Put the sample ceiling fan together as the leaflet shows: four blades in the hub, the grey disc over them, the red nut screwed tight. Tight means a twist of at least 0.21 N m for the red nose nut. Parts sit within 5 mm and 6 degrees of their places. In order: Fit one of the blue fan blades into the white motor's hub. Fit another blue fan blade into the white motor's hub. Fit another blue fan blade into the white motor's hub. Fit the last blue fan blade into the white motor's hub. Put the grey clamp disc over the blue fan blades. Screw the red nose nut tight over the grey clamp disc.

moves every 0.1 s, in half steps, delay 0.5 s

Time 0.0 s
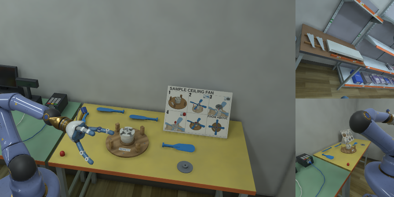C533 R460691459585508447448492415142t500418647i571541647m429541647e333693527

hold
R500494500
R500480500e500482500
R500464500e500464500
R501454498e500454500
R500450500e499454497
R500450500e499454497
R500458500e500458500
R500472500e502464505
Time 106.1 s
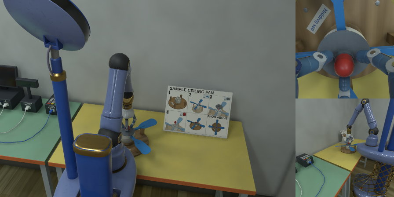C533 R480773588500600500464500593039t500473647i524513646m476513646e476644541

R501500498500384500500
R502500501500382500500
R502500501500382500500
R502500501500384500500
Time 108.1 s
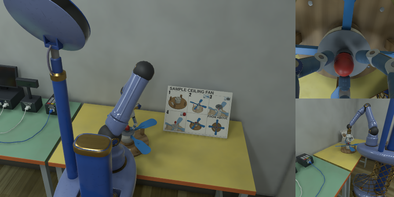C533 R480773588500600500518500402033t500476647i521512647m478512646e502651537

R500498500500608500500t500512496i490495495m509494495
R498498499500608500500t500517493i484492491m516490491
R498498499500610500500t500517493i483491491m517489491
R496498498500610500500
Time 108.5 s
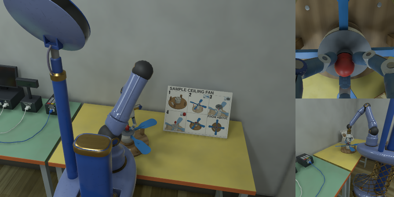C533 R480773588500600500489500401027t500477647i518510647m482511647e499650538

R496498498500610500500t500515493m516489491
R498498499500610500500
R498498499500610500500
R498498499500610500500
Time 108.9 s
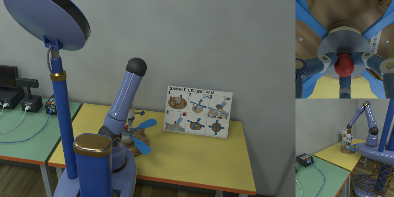C533 R480774588500600500420500441024t500480647i517509646m483511646e491647539

R498498499500608500500
R498498499500610500500
R498498499500610500500
R497498501500610500500
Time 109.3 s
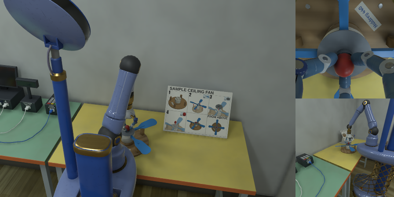C533 R480774588500600500402500520024t500480647i516509646m482510646e484645540

R499498502500610500500
R500498500500610500500
R500498500500610500500
R500498500502610501500m516488491
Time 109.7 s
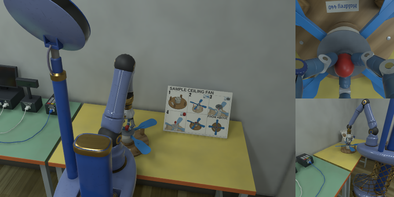C533 R480774588500600500440500580024t500480646i516509646m482511646e479645541

R500498500502610501500
R500498500500610500500
R500498500500610500500
R500498500500608500500
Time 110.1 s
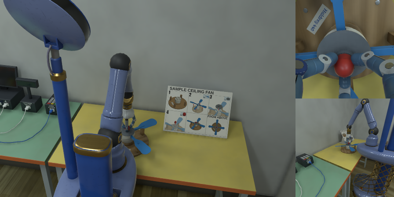C533 R480774588500600499519501598023t500480646i516510646m482511646e474644542

R501498498500610500500
R501498498500610500500
R501498498500610500500
R501498498500602500500
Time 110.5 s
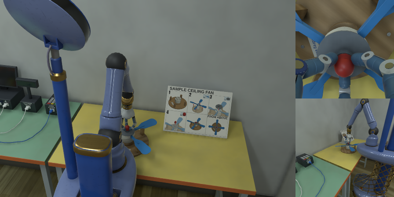C533 R480774588500600500586500552024t500480646i516510646m482510646e469644543

R501498498500564500500
R501498498500522500500
hold
hold
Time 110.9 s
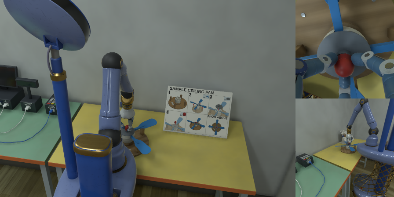C533 R480774588500600500593500462024t500480646i516510646m482510646e464645544

R498498499500518500500t500516492i483489489m518487489
R499498497500538500500t500518492i481488488m519486488
R501498498500546500500t500519491i480487487m521485487
R501498498500546500500t500521489i477486484m524484484
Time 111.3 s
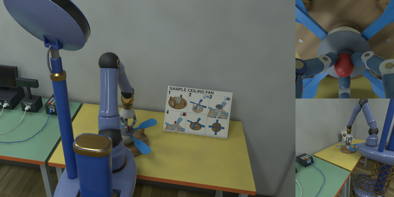C533 R481774588499600500578500437023t500480646i516510646m482510646e463645544

R499498497500548500500t500523488i475485483m525483483
R499498497500544500500t500518491i481489488m519486488
R501498498500526500500t500519491i479488487m520485487
Rt500521490i477488486m521484486
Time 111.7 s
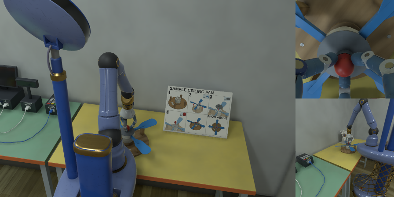C533 R481774588499600500562500422023t500480647i516509646m482510646e461645544

R500498500498502499500t500523488i474486483m524483484
Rt500525486i472485480m526481481
hold
hold
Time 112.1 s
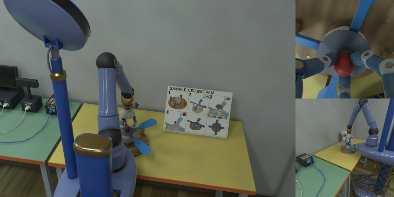C533 R480774588499600500538500408023t500480647i517508646m483510646e459645545

R501498498
hold
R501496498
hold
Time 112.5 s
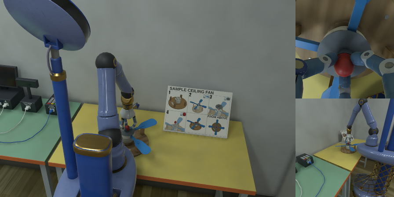C533 R481774588500600499537500407023t500480646i517508646m483510646e459646545

hold
R501496498500520500500
R502496496500538500500
R502496496500544500500
R503496499500542500500e497498497
R503494499500526500500i471487481m525480481
hold
R501496498500504500500i472489481m524477480
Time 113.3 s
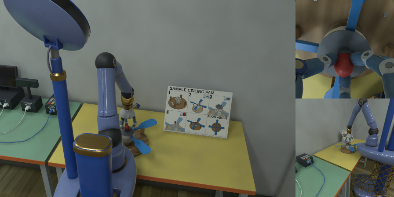C533 R480774588500600500524500403023t500480646i517508646m483510646e458646545

hold
R501496498500504500500
R501496498500520500500i471490482m524476480
R499496497500536500500
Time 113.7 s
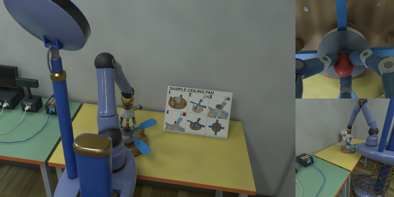C533 R481774588499600500505500400022t500480646i517506645m484512646e458646545

R499496497500546500500
R498496499498544499500i471492482m523475480
R498496499498528499500
Rt500525486i471495482m522473479
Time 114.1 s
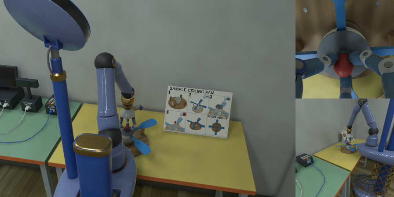C533 R481774588499600500498500400022t500480646i517506645m484512646e457646545

hold
R498496499500502500500i470496483m522472480
R498496499500504500500
R498498499500518500500i470497483m521471479
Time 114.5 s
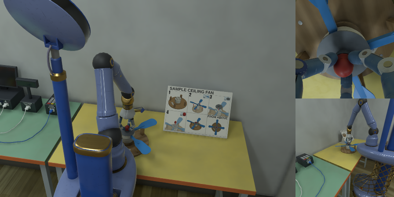C533 R481774588500600499471499404022t500480646i517504645m484513646e455646545

R499498497500528500500e477504503
R498498499500522500500
R498498499
Ri474492484m521470478
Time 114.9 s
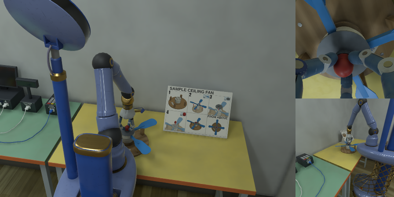C533 R481774588499600500470499405022t500480646i517505645m484513646e455646545

hold
hold
Ri474491483m525477479
Rt500514494i486495493m514489491
